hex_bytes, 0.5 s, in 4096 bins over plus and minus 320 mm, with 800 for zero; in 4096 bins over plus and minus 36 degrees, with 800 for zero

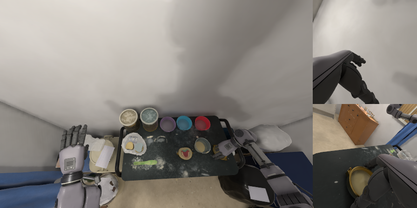R 463 831 100, 0 100 0, -86 0 -50, 96, tips 15 -12 123, 26 104 125, 5 106 125, -11 40 66, -27 37 60. L -329 487 123, -30 49 82, -11 84 -54, 96, tips 15 12 123, 26 -105 124, 5 -106 125, -16 -106 122, -40 -102 103. Base. Head -10 58. Camera 852, 0 85 53, 100 0 0

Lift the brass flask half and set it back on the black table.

80080080080080080018D80184180B7FB7EE8098007CB7FF800800800800800800800800800800800800000800800800800800800800800800800800800800800800800800800800800
